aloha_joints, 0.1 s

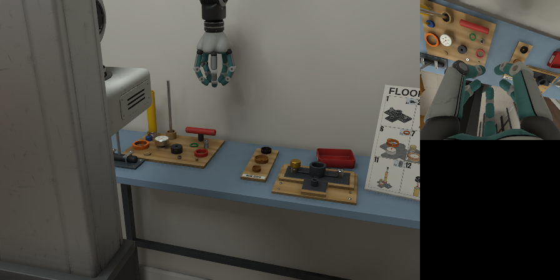R joints 10 45 85 0 50 122, 665 -102 1018, 0 0 -100, -66 -75 0, 40, tips 0 -28 146, 26 -8 146, 17 22 146, -17 22 146, -26 -8 146. Torso joints 810. Base. Camera -592 -443 1356, 89 26 -38, 27 -96 -2
[0.167, 0.783, 1.484, 0.000, 0.874, 2.125, 0.25, 0.000, -0.028, 0.146, 0.026, -0.008, 0.146, 0.017, 0.022, 0.146, -0.017, 0.022, 0.146, -0.026, -0.008, 0.146, 0.810, 0.000, 0.000, 0.000]

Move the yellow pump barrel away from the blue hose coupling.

[0.066, 0.800, 1.418, -0.001, 0.924, 1.948, 0.25, 0.000, -0.027, 0.146, 0.026, -0.009, 0.146, 0.017, 0.022, 0.146, -0.017, 0.022, 0.147, -0.026, -0.008, 0.146, 0.810, 0.000, 0.000, 0.000]
